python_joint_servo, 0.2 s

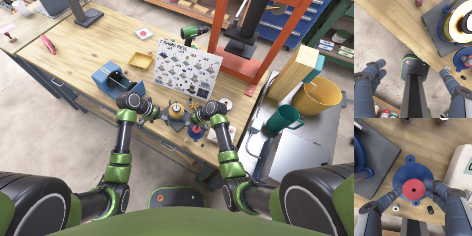R joints -6 1 91 37 -83 103, 476 -119 934, -1 -3 -100, -15 -99 3, 40, tips 0 -29 145, 12 28 146, -12 29 146. L joints -7 0 110 40 -98 111, 457 102 1040, 0 0 -100, 7 -100 0, 112, tips 0 65 146, 12 -64 147, -12 -64 147. Torso joints 816. Base. Camera 96 -1 1802, 46 -1 -89, -2 -100 0
right.servo_j([-0.100, 0.016, 1.597, 0.648, -1.451, 1.791])
right.gripper.move(0.040)
right.move_thumb(0.000, -0.029, 0.145)
right.move_index(0.012, 0.028, 0.146)
right.move_middle(-0.012, 0.029, 0.146)
left.servo_j([-0.129, 0.003, 1.915, 0.692, -1.712, 1.942])
left.gripper.move(0.112)
left.move_thumb(0.000, 0.065, 0.146)
left.move_index(0.012, -0.064, 0.147)
left.move_middle(-0.012, -0.064, 0.147)
torso.move(0.816)
base.move(0.000, 0.000, 0.000)

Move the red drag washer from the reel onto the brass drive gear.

right.servo_j([-0.100, 0.016, 1.621, 0.647, -1.471, 1.807])
right.gripper.move(0.045)
right.move_thumb(0.000, -0.032, 0.145)
right.move_index(0.012, 0.031, 0.146)
right.move_middle(-0.012, 0.032, 0.146)
left.servo_j([-0.215, 0.144, 1.755, 0.682, -1.654, 1.982])
left.gripper.move(0.094)
left.move_thumb(0.000, 0.055, 0.145)
left.move_index(0.012, -0.053, 0.146)
left.move_middle(-0.012, -0.053, 0.146)
